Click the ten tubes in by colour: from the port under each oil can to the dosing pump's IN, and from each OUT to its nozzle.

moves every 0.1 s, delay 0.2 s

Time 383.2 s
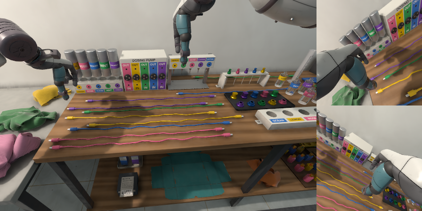C538 R523542375500600500492500600044t522513652i522599648m509554593e630516304 L409581383500600499502499400041t522487652i524406639m509445593e344544264 E495538

R534533523t501507489i501491495 L499505511t501492489i501509499
R535532524500501500500t500508495i501490499e518516486 L499505511t500491496i501510500
R536531524t500509499i501489500e517515486 L499504512t500490499i501505500
R536530524t500508500i501494500e514514487 L499504512i500505500e504500507
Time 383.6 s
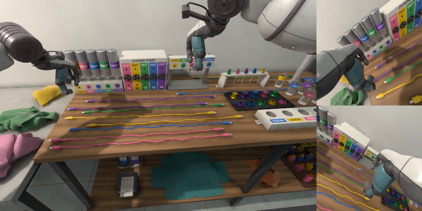C538 R537557385500600500492500600026t524525634i525587635m509554593e638525299 L409583388500600499502499400023t524475634i526418635m509445593e346545267 E495538

R536530525t500506500i500495500e513514488 L498503512t500494500i500502500
R537530525t500507500i500497500e511512489 L499503512t500493500
R537531524t500501499i500497499 L499506511t500500499i500504499m500500499
R536530525t501508496i502488495m500500497 L499505512t501490495i502513494m500500497
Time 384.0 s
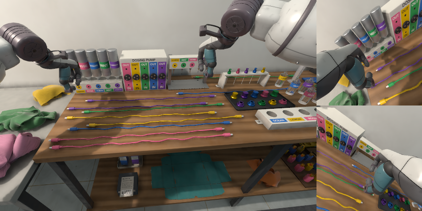C538 R551567394500600500493500600013t524534633i526579635m509554593e642529295 L408584392500600500502500400011t524466634i526423635m509446593e347545269 E495538

R536531524t500498500i500499500m499500500 L498506512t500501500i500500501m500501500
R535530524t500501501m500500501 L499507512t500498501i499496502m500500501
R532528522501501500500t500499501i499502502 L499511511
R527527519t501512495i502489495m500500498e502508498 L499515509t500499501
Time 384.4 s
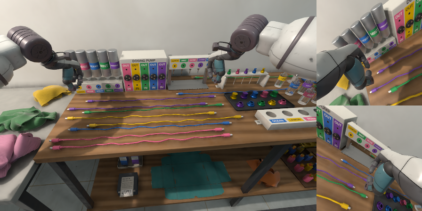C538 R568583406500600499493501600004t524538632i527572633m508554592e646537292 L408587398500600499502499400002t524460632i527429634m509446592e350546273 E495538

R519520513t500501501i500501501m499500500e502504498 L499515506i500499500
R512513508t499500502m500500501 L500512504501500500500
R506505503t499496503 L500506502
hold
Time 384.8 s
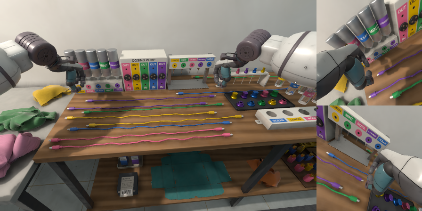C538 R579592413500600500494500600000t525543631i527570633m508554592e646538291 L407593401500600499502499400005t524460633i526424636m509446593e352548275 E495538

hold
hold
hold
R493506500501500498500 L506506500500499503500
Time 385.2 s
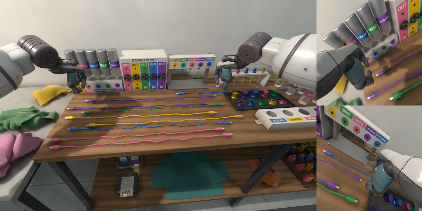C538 R580593413500600500494500600004t524540633i527576636m509554593e646539291 L408594402500600500502500400005t524460634i526424636m509446593e352549275 E495538

R485513499502500495500 L514513500500498506500
R477521498502499492500 L522521501499498508500
R475524497503499491500 L524525502499498509500e514504517
R477524498503500492500 L522525502500498508500e514503517
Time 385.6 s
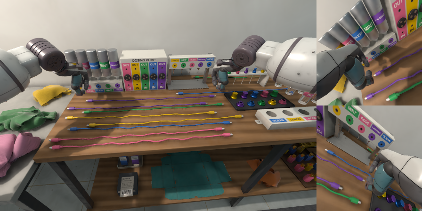C538 R574598413506600502493498600004t524540633i527576636m509554593e644540294 L412599402493600500504500400005t524460634i526424636m509446593e354550278 E495538

R484521498502500494500 L516522500500498506500
R491518498 L509519499
R497515499 L503515500500500501500
R499511500 L500511500
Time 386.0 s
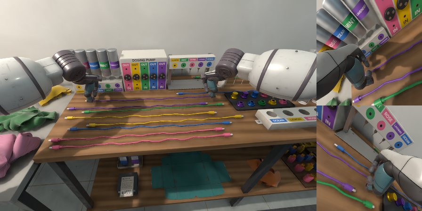C538 R568607412515599505493496600004t524540633i527576636m509554593e640543297 L419608402485599499506500400005t524460634i526424636m509446593e359553283 E495538

R500507500e499499501 L500507500
R500503500 L500504500
Ri499501500
hold
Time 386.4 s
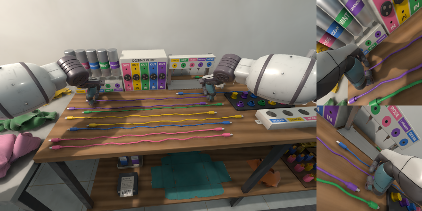C538 R567610413515599505493496600004t524540633i527575635m509554593e640544298 L419611402484599499506500400004t524460634i527424635m509446593e359554284 E495538

Rt500503500i500499500 Lt500498500i500501501
Rt500505500i500496501 Lt500495500i501504501
hold
Rt500504500i500496501 Lt500496500i501505501
Rt500503500i500496500 Lt500497500i500505501
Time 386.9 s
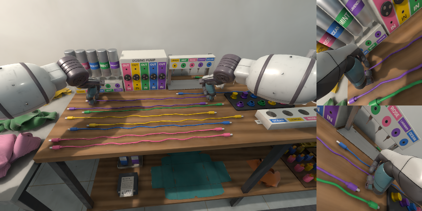C538 R567610413515599505493496600000t524544633i527573635m509554593e640544298 L419611402484599500506500400000t524456633i527427635m509446593e359554284 E495538

Rt500503500i500495500 Lt500497500
Rt500503500 Lt500496499i500505500
Rt500504500i500496501 Lt500496499i501505500
Rt500499500i500495500 Lt500495500
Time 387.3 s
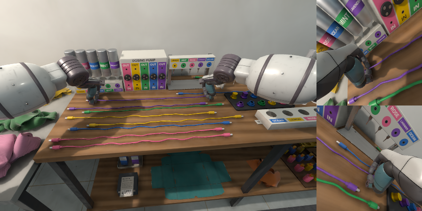C538 R567610413515599505493496600000t524547633i527569635m509554593e640544298 L419611402484599500506500400000t524453634i527431635m509446593e359554284 E495538

Ri501495500 Lt500499499i500501500
Rt501506497i501495497m500500499 Lt500496497i500504498m500500498
Rt501507497m500500497 Lt500495497
Rt500506498i500498498 L500503500m500500497
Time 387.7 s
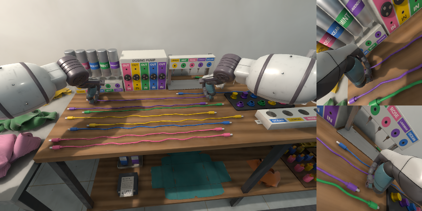C538 R567610413515599506493496600000t524545634i528567636m509554593e640544298 L419611402485599499506500400000t524453634i528432636m509446593e359554284 E495538

R500499500t500505498m500500497 L500499499i501505499
R499493500i501496499m500500498 L501493499t500494497i501505498m500500498
R496482500t501506497i501495498m500500498 L503482500i501506498m500500498
R494471498500499499500m500500498 L506471499500501500500t500496498i500504498m500500498
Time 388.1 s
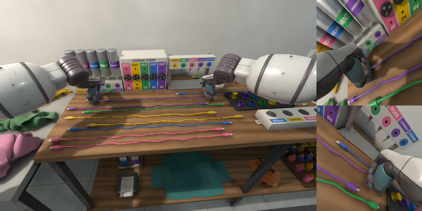C538 R567609412515599505493496600000t524548634i527568635m509554590e640544298 L419610402484599499506500400000t524453634i528433636m509445590e359554283 E495538

R492467496500495499500t501507496i501494497m500500497 L507467496501505501500t500495498
R492469493499490499500t501508496m500500496e503485498 L505469493501510501500i501504498m500500498e493485494
R492475491498486498500 L503474490501515500500t501494497i501505498
R492477490497483498500t501509496i501493496m500500497 L502477488502518500500t501495497i501504498
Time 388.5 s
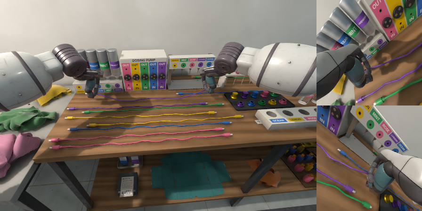C538 R565598411516599506488496599000t524548633i528567635m509555587e640541298 L421599401483599501501501400000t524453634i528433636m509445588e359551284 E495538

R492480489497482498500 L501480486502518501500
R492479489497481498500t501510495i502492496 L502480486502519501500t500495497
R492481489497481498500 L502481487502519500500t500494497
R490482491497482499500 L502483489502519500500i501505497
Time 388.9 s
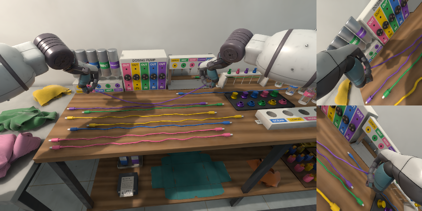C538 R561588406518598507460501592000t524549633i528567635m509555584e642535296 L423588395483598509472504404000t525453634i528433636m509445587e352546276 E495538

R484487493497482499500t500507497i500494497m500500501e497493503 L504488492502519499500t501493497i501506497e492495489
R479492495498482498500t500504498i500497498m500500502e493494507 L506492496502519499500t501493496e495496493
R476496496499482498500m500500503e490497510 L507496499502519499500
R475497498499482498500m500500503e489500511 L508497500502519499500t500492496i501507496
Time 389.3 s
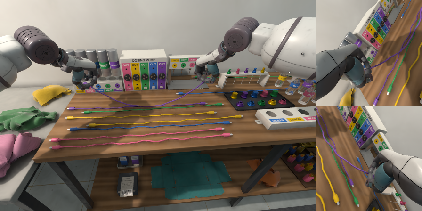C538 R554582403519598509437505577000t524549634i528567635m509555584e641533297 L425582392487598517446507416000t525452634i528433635m509445587e349544271 E495538

R475498498499481498500i500496498m500500503e487501513 L508498500502519499500
R474498498500481498500e487499512 L509499500502519499500t501491496i502508496
R471500499500482500500 L511501502502518499500t501491495
R468503500501482502500 L513504504502518498500t501490495i502509495
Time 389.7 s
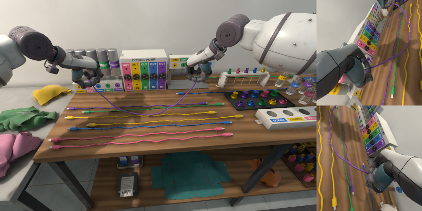C538 R544580402519597514418508557000t524549634i527568635m509554588e636532302 L429581392493597523425510434000t524452634i528434635m509445587e349545271 E495538

R465511502501482503500 L517511506502518497500t500493496i500506496
R463514504502482505500 L519513509502518496500t500496498i499504498
R461514505502482506500e481515515 L521515510502517496500i500503498m500500501
R461514505503482506500m500500501 L521515510503517496500m500500502
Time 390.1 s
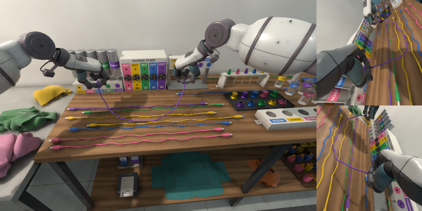C538 R528584403511597520406504534000t524549634i527568635m509554588e629537308 L436585395504596527411516457000t524451633i528434635m509445587e353551276 E495538

R462514506503483506500 L520515510503517496500
R466515507502484508500 L517516512502515497500i500504498e519514518
R476516511502487511500 L512517514502510498500t500496498
R487517514502491513500 L507516516501506499500
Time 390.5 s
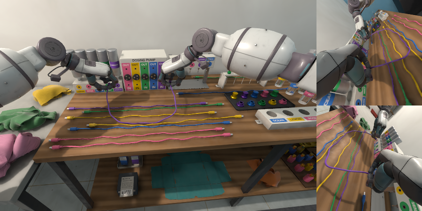C538 R514589405498597524401496512000t524549634i527568635m509554589e622543313 L444590399515595528405522478000t524451634i528434635m509445588e358557282 E495538

R496514512501495512500 L503513513
R500509510501497509500 L501509510500501500500
R501504505501499505500
L499501501
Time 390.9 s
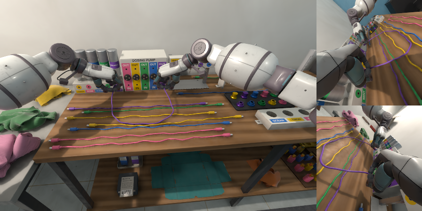C538 R508595411478594525403478499000t524549634i527568635m509554589e616556315 L447597405519594527404523486000t524452634i528434635m509445588e366562288 E495538

Rm500500499
Lm500500499
hold
hold
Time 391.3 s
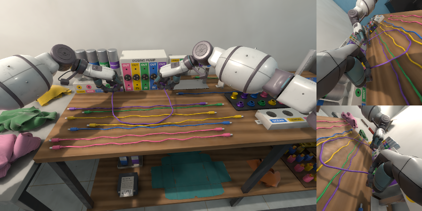C538 R508596411477594525403476499000t524549634i527568635m509554588e616557315 L447597405519594528404523486000t524452634i528434635m509445588e366562289 E495538

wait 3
R499503503499501497500 L501503503499499503500
R498506505498502494500 L501505506498497505500
R497507506497502493500 L502506508497497507500
R498507507497502493500e488488509 L501506508497497507500
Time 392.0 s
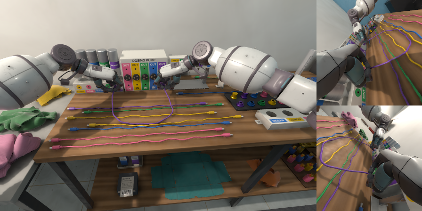C538 R508597412480595525402479500000t524549634i527568635m509554588e614556316 L447598406516595527403520485000t524452634i528434635m509445588e367561290 E495538

R498508508497502493500 L501507509498497506500
R499508509498502494500 L500508509498497506500e508492509
R498506509499502496500 L500506509e507493507
R499503508 L499502508
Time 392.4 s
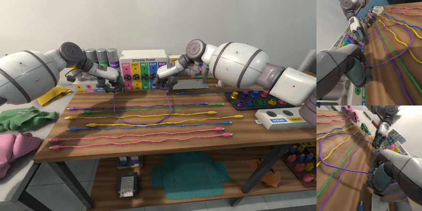C538 R507600415490597521401489503000t524549634i527568635m509554588e608552320 L447601409506597524403511480000t524451634i528434635m509445588e371557295 E495538

R500501506 L500502506
R499500505 L500500505
R499499505 L500500504
R499500505 L499500504
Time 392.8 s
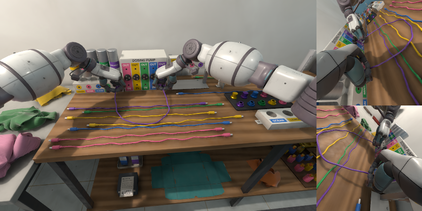C538 R507602418492598520400491505000t524549634i527568635m509554588e606552321 L446602413504597523403509479000t524451634i528434635m509445588e373557297 E495538

R500500504 L499500504
L500500503
L500499502
hold
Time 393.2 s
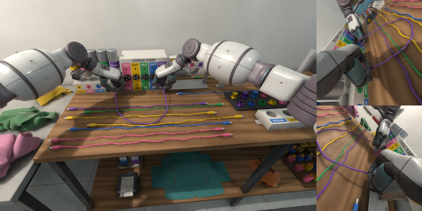C538 R507601420492598520400491505000t524549634i527568635m509554588e604552322 L446602414503597523403509479000t524452634i528434635m509445588e374557298 E495538

hold
Lm500500501
R500501502 L500501502
R500501503 L499501503
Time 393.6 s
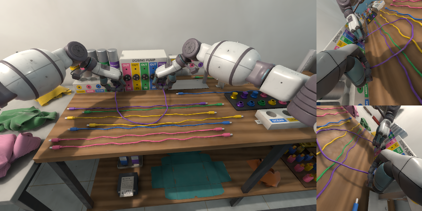C538 R507601420492598520400491505000t524549634i527568635m509554588e604552322 L446602414503597523403508479000t524452634i528434635m509445588e374557298 E495538

R500501504 L499501504
R500501504 L499501505
R500501504i501495498m500500499 L500501505
R500501504t501506497 L500501505
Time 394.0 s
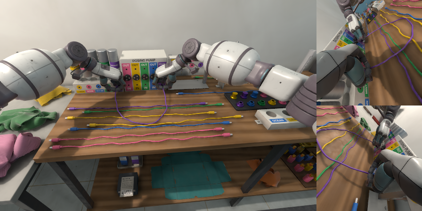C538 R507601421492598520400491505000t524549633i527568635m509554588e604552322 L446602415503597523403508479000t524452633i528434635m509445588e375557298 E495538

Ri501494497
Rt501507497
hold
Rt501506497i501495498 L499501503500500501500
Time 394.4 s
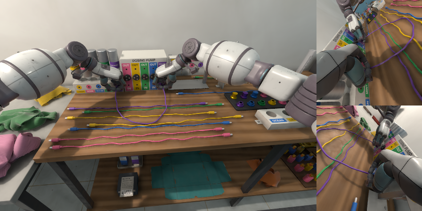C538 R507601421492598520400491505000t524549633i528567635m509554587e603552322 L446602415503597523403508479000t524452633i528434635m509445588e375557298 E495538

R499501504501499497500t500504498i500497499 L500501505499501503500
R499501505502498494500m500500501 L501500506499501506500
R498500507503498493500i501496498 L500499508499502506500
R499501509503498494500t501506498 L499500510499502505500
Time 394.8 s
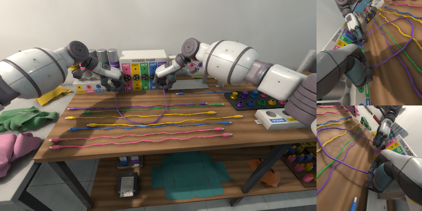C538 R507601422496597522400495503000t524548634i527567635m509554587e602551323 L446602416499597523402504480000t524452633i528434635m509445588e377556300 E495538

R500501511503498496500t500504498 L499502511499502503500
R501502512503498498500i500497499 L498502513499502502500
R501503513502498499500 L497502514500502501500
R500503513502499499500 L498502513500502501500
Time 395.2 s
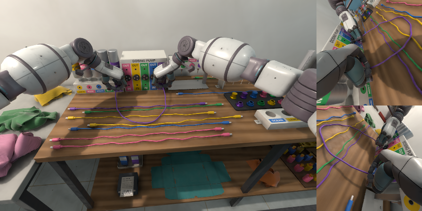C538 R507601424501596526400501500000t525548633i528567635m509554588e600550325 L446602418495598522401499483000t524452633i528434635m509445588e380554304 E495538

hold
R501502510500500500500
hold
hold
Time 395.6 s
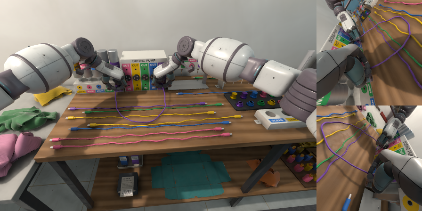C538 R507601425502596528400502498000t526548633i527569636m509554588e599550326 L446602418495597522401498486000t524452633i528434635m509445588e381554305 E495538

L500500510499501501500
R500502510t499506498i501494497m500500499 L502500509499503502500
R500501510 L502500510499504502500
R499501510t499507497i502492496m500500499 L501500511500503501500
